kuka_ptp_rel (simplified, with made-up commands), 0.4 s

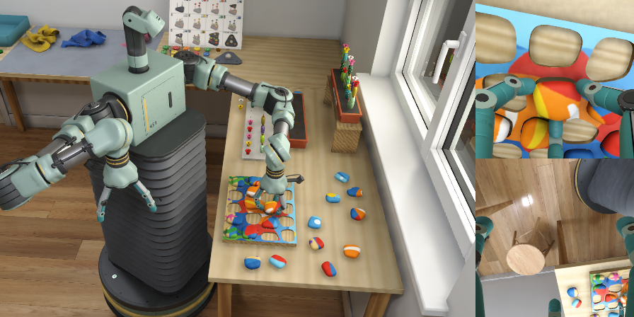R joints 109 80 -78 137 -117 138 108, 279 -359 262, 0 0 -100, 17 99 0, 142, tips 0 -82 147, 71 41 147, -71 41 147. L joints 78 20 -88 88 -135 106 13, 524 69 38, 0 0 -100, 94 -34 0, 53, tips 0 35 146, 30 -15 146, -30 -16 146. Torso joints 321. Base. Camera 1037 -974 1181, -42 66 -63, 83 55 2

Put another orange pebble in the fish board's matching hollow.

L: PTP_REL {A1 -0.09, A2 -0.03, A3 -0.03, A4 -0.09, A5 -0.03, A6 -0.11, A7 0.01}
L: GRIP(37.8)
L: SET_index({index_x -0.6, index_y -1.2, index_z -0.1})
L: SET_middle({middle_x -1.1, middle_y 1.9, middle_z -0.4})
